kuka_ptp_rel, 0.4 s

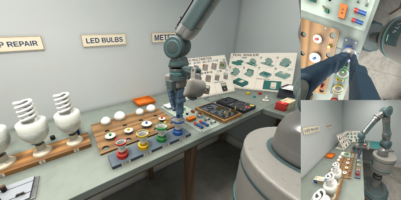R joints -23 13 130 0 40 -67, 379 152 116, -4 -2 -100, -100 0 4, 10. Torso joints 136. Base. Camera -42 502 385, 82 -43 -37, -48 -87 -6

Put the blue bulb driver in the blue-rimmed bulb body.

PTP_REL {A1 0.21, A2 0.31, A3 0.21, A4 0.46, A5 -0.63, A6 -0.58}
GRIP(8.4)
